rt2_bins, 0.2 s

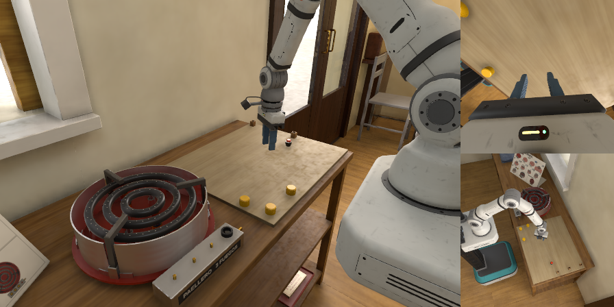R 516 -209 112, 0 1 -100, 81 -58 0, 41. Base. Camera 96 593 535, 52 -72 -46, -81 -59 0

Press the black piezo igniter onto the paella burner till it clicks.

0 133 83 124 128 128 113 161 128 128 128
